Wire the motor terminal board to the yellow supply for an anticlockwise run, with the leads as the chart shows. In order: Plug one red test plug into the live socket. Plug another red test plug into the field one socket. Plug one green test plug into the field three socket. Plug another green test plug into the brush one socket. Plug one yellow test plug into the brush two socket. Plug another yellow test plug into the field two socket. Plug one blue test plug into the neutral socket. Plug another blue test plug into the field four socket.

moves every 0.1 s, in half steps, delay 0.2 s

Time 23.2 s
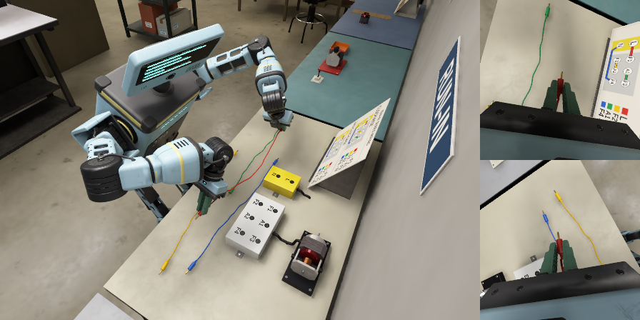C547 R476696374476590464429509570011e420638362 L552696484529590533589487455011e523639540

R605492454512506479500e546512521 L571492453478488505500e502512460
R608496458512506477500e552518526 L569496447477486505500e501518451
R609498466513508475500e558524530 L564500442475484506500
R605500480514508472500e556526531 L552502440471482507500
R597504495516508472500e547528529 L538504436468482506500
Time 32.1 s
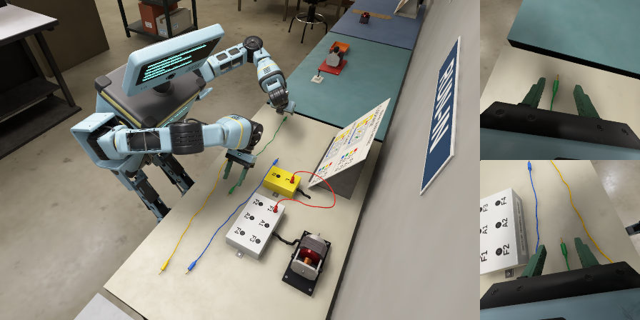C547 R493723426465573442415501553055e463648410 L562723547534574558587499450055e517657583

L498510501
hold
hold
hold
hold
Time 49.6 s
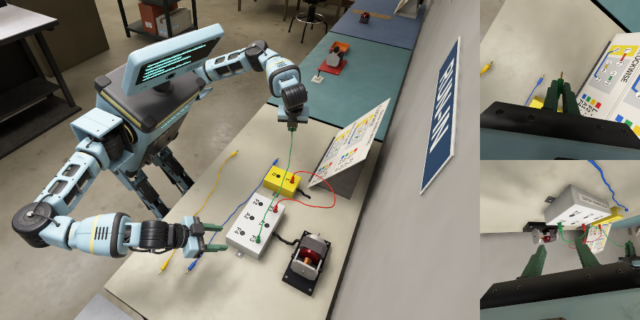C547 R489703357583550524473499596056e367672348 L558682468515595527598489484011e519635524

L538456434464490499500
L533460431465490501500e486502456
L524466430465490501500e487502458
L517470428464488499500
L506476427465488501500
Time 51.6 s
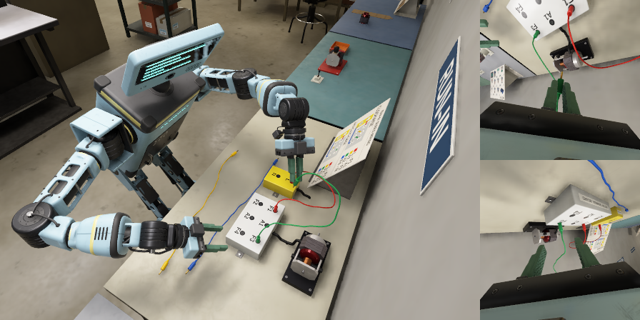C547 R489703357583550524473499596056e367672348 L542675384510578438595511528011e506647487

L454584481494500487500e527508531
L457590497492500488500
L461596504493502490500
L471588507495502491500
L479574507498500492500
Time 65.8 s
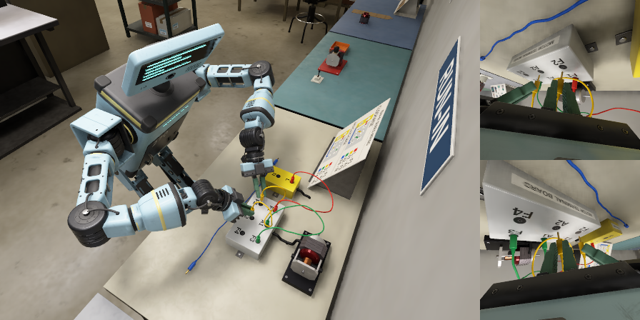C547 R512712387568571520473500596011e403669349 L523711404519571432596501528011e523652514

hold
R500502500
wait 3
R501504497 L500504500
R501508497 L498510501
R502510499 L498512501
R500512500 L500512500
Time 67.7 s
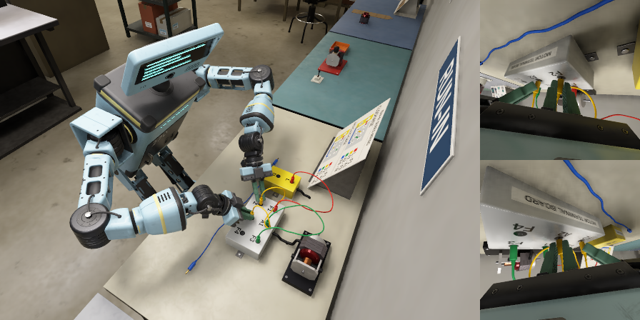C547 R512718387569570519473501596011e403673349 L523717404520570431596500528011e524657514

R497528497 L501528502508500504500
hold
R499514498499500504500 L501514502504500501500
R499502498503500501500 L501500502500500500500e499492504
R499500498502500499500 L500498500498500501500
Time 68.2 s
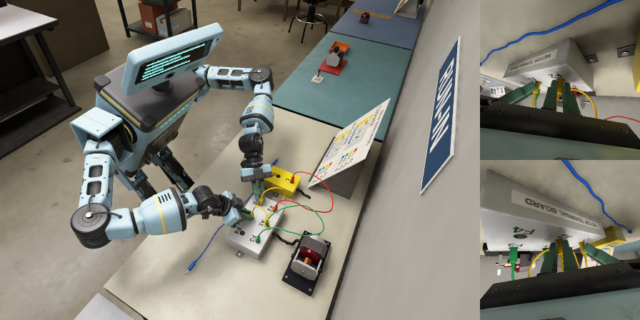C547 R512719387568570519473500596011e403673349 L523718404519570431596500528011e524657514

R500498500
hold
hold
hold
hold
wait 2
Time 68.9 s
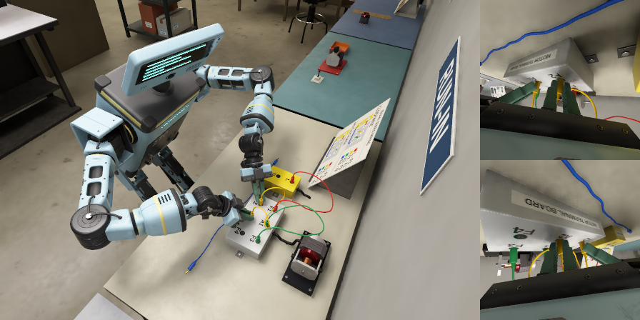C547 R512719387568570520473500596011e403673349 L523718404519570431596501528011e524657514

R500498500500500500519 L500498500500500500518
R497496499 L499496504
R484480495 L495482518
R465464490499500503500 L492466534502500499500
R457450488492496509500e469468495 L490452543511506496500
R456448487485490519500e485458498 L492446547523512495500
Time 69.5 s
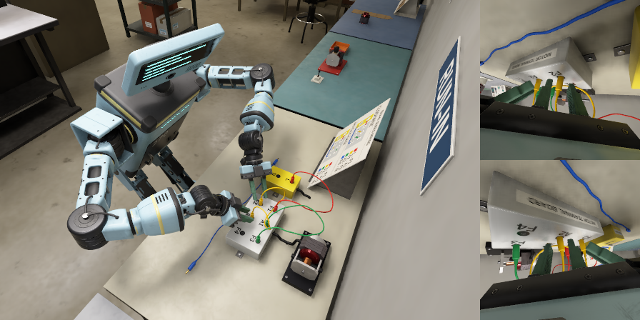C547 R509715386568571519473500596030e399671348 L522714407519570431596500528029e525654518

R460450485481488525500e501456502 L495448544530514495500
R464452484479488527500e509458503 L498454540532514494500
R465454482480488529500e515458508 L502456539532516494500e490472501
R466458479480488529500 L504458539534516496500e485466500
R466466477477488528500 L507464544534516496500e483464499
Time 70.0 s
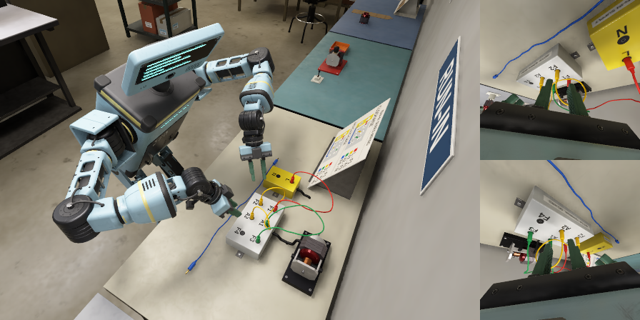C547 R498700381549586512462509592030e398660348 L521699419516585449598490514029e521640522

R467464475477486528500 L509462541532516494500
R464474473478488530500 L512474544534516494500
R466476471479488527500 L517476547534516494500
R465482467479488527500 L519484548532516494500
R464488465479488527506 L522488550532516494507
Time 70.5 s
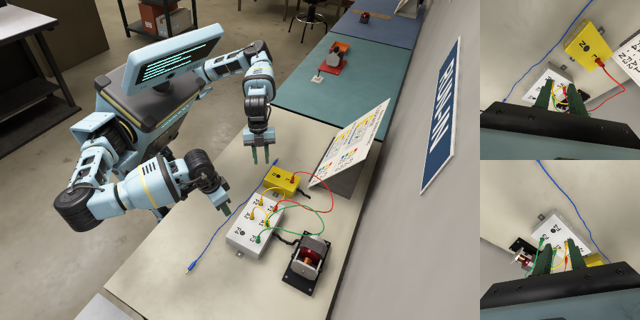C547 R488692374525597498448515584030e403651351 L524691432515596476598484494029e518633522

R463498463479488527500 L525496553534514494500e490486495
R463504461477488528507 L528504554533514492509e492488496
R460512460477488528500 L528512554531516492500e497494497
R462518459479488527505 L530520556532514494505
R462528458479488527500 L530530556532514494500
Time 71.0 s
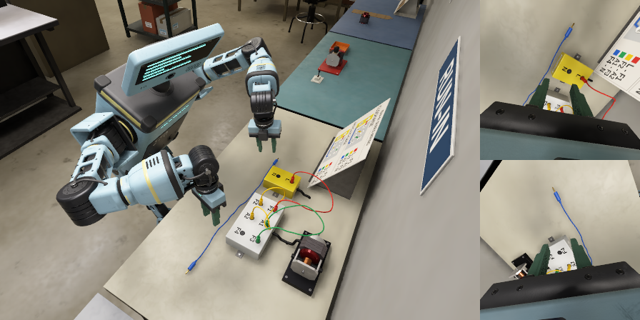C547 R478691364500598480434515574041e405648352 L530690446519598503595483474041e516630521

R464536459479488527504 L529538554534516494505
R465546461479488527500e504502501 L529546552534516494500
R467554462477488528505e506490505 L528554548531514492504
R470562465477488526500e514500504 L526564542531514492500e504520480
R474570470479488526500e521516502 L522572537532516494500e504526472
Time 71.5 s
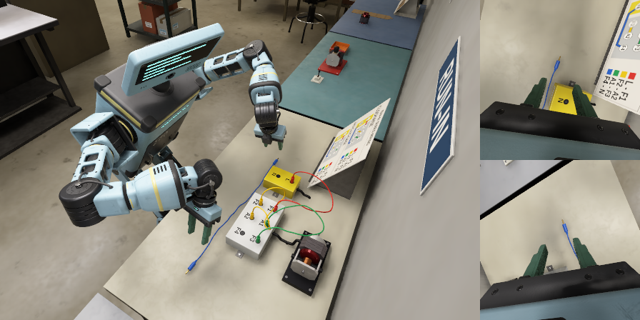C547 R467704352477588458422509562055e406648352 L539703462527591531589489455055e518635520

R480586475479488527500 L518584530534516494500e504538461
R486588481481488525500 L514586523531514492500e502544453
R493574490485490519500 L509574514523512495500
R497554497490494514500 L504554505516508497500
R500528500494498508500 L501528502508504498500
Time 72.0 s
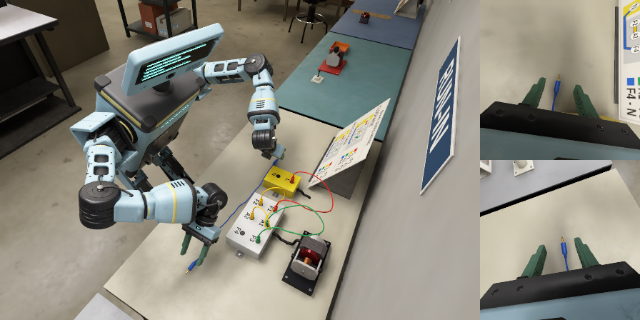C547 R463723347465574442415501553055e414655353 L543723468536579550582498443055e519644510

L500510500502502499500
hold
hold
hold
hold
R500502500
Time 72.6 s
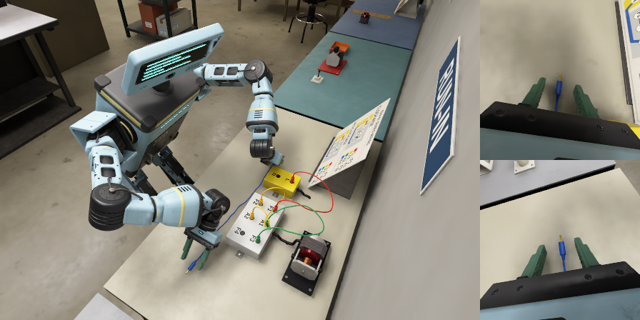C547 R463727347463571440414500552055e417657354 L543727469538577552581500441055e519647508

hold
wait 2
R498510501500504500472 L502508499500504500473
R498518501500508500500 L502516499500508500500
R500518500500506500500 L502520499
R500514500 L502516499
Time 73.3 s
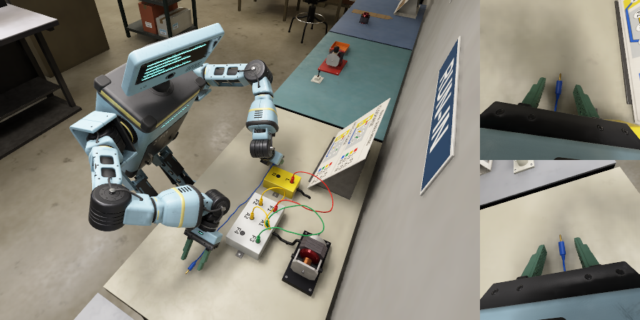C547 R462729347462571441416500554045e418658354 L543728468539577551579500439044e519648508

R500512500 L500510500
R500508500 L500506500
L500504500
hold
R500500500500500500473 L500500500500500500472
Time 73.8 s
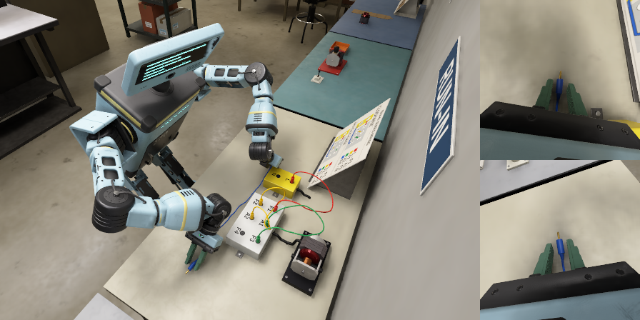C547 R462732347461571441416500555027e418660354 L543731468540577550579500438028e520650507

hold
hold
hold
hold
hold
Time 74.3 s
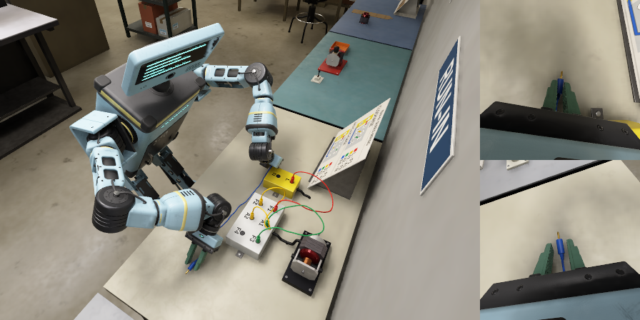C547 R462732347461571441416500555025e418660354 L543731468540577550579500438011e520650507

hold
hold
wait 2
R501472502 L500474500
R503442503 L499444498e493464511
R508418504504502492500 L501416496492498500500e491446526
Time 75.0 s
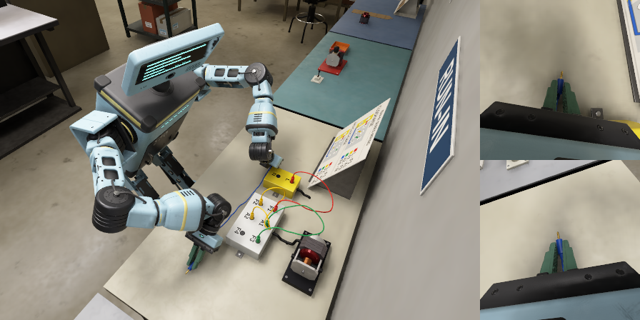C547 R463728347461571441416500555011e418659354 L543727468540577550579500438011e520649508

R513404502508506487500 L503404495486494502500e493444538
R521400500514508483500e473450502 L509402495478490505500e495450545
R529402497517510480500e478440511 L517404493475486506500e497456549
R538410494518510476500e487450512 L525412492473484506500e498468547
R548418491517510474500e495466510 L531422490469484508500e501478542
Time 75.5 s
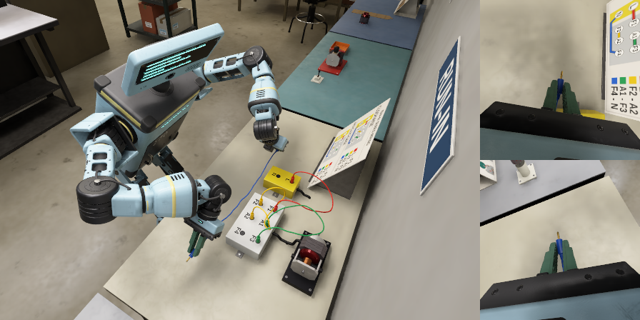C547 R467704347468581451420505560011e412646355 L545704467534585540583493445011e518635518

R555438487519510473500e507484508 L534440487469482508500
R562452485519512473500e518492509 L539454484469480508500
R567470485519512473500e524498509 L542470480469482508500
R565482488519510473500 L541482479471482507500
R561492495517510474500 L533492477471480509500
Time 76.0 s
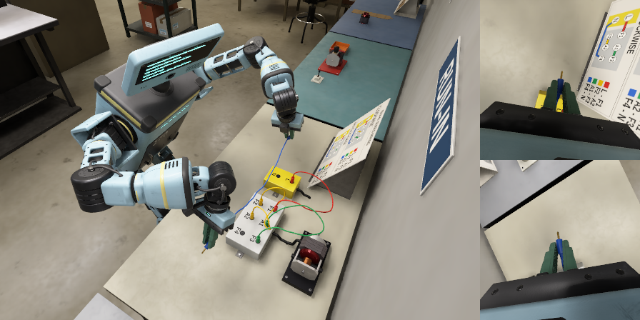C547 R483689344485594469430512570011e414641358 L555689463523596518592485463011e519632526

R557498501519510473500 L526498475471478509500
R550500512519510473500 L516500472469480508500
R541502518521512473500 L506504471469484508500
R534504527520512471500 L495504470468486506500
R530506535520512471500 L485506467466486504500e509510535
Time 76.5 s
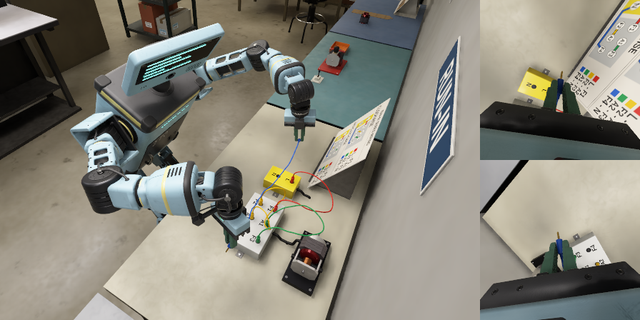C547 R498688346509599489442514580011e418645358 L561688455513599491598486487011e522637529

R523508539521512473500 L479510467466486504500e508508537
R520512542523512472500 L477510467466486504500
R515514541521510473500 L475512468466486504500
R513516542521510473500 L471516469466486504500
R511516541521510473500 L472518471465488503500
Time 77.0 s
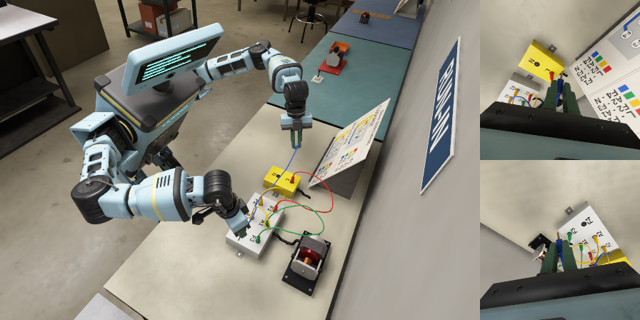C547 R504691356532595504454512588011e410651353 L556691447513593465599487503011e524641539

R506522538521512474500 L471518474465488501500
R503524535519512475500 L472522477465486501500e501512537
R499526532519510473500 L471526482467486502500e500510534
R497534530519510473500 L473530488467486502500e503520530
R496540526519510475500 L474534489467486502500
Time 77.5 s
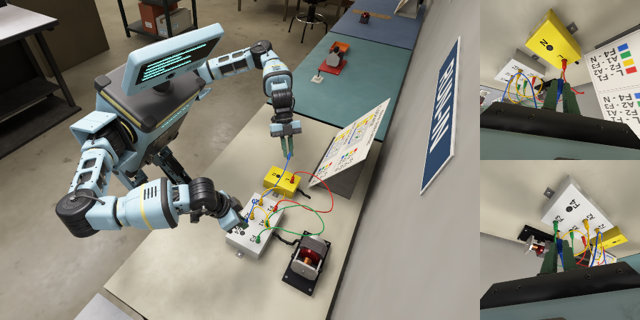C547 R505697366556582515467505594011e399659348 L548697440519577439598492519011e525645549

R495548523515506483500 L477546495476492503500
R495554516509504489500 L482552497486496502500
R496548508 L493546498
R499536503 L497534499
R500518500 L499518498
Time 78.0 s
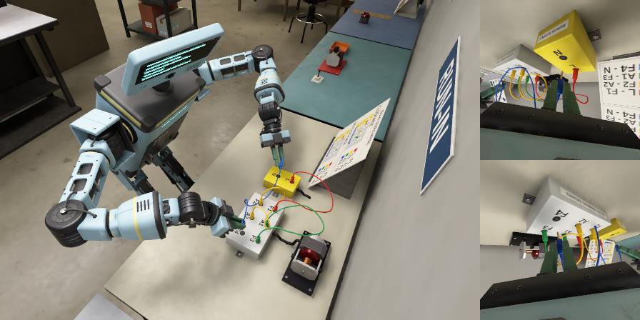C547 R504710372568570520473499596011e391668347 L543708438523564427596498527011e527654553

hold
L500500500
hold
R500500500
R498506501 L499504503496500501500
R498512501 L499510503495500504500
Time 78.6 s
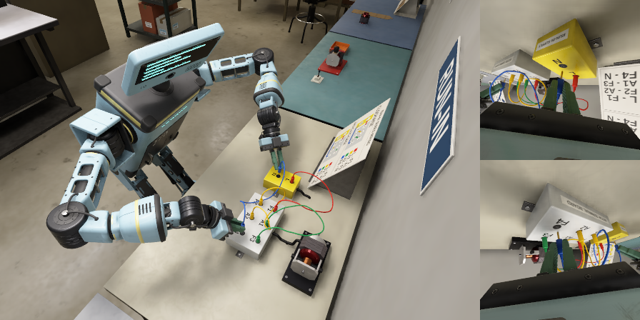C547 R504712372568571520473499596011e391668347 L542711438523564427596497527011e527656553

R500512500 L499512503
R500512500 L501512502
R500514500 L500514500
R500514500 L500514500
R500508500e500496500 L500508500
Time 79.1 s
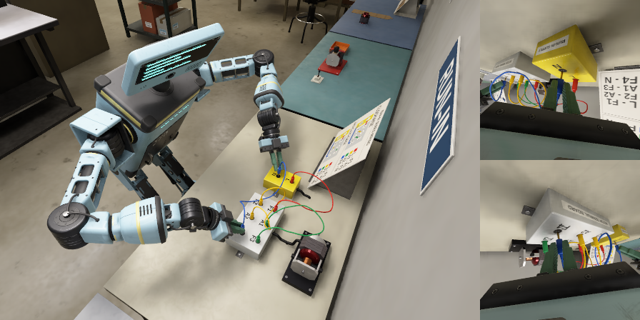C547 R504715372568570520473499596011e391670347 L542714439522563426596500527011e528659554

hold
hold
hold
R500510500 L500510500
R500518500 L500516500
R500522500 L501522502503500501500e501502497
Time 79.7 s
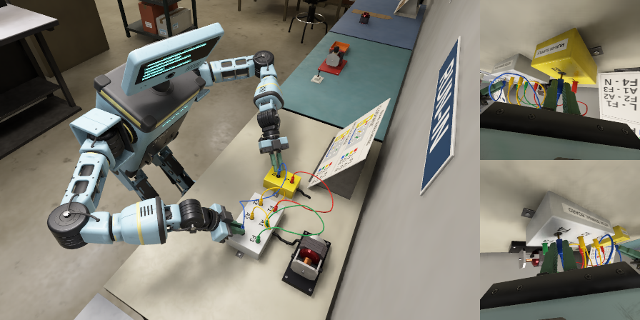C547 R504716372569570520473500596011e391669347 L542715439522563425596499527011e528660554

R500522500499500504500 L501522502504500501500
R497522499497500505500 L501522502507498502500
R497526499498500507500 L501524502
R497528499 L501528502508500504500
R497532499499500509500 L503528501
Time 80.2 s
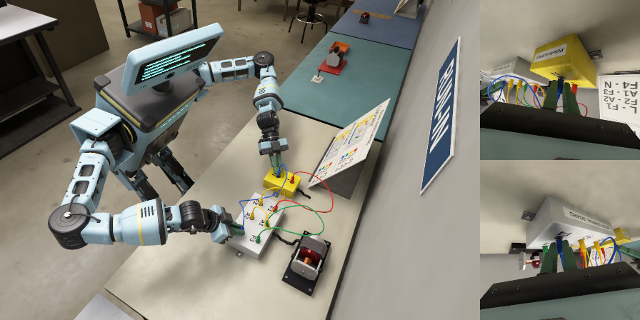C547 R504718372569570519473501596011e391670347 L542717439522563426596499528011e528661553

R497526499499500509500 L501526504507500502500
hold
R497514499499500504500 L501514502504498501500
R498502501503500501500 L500500500500498500500
R500500500502500499500 L500496500
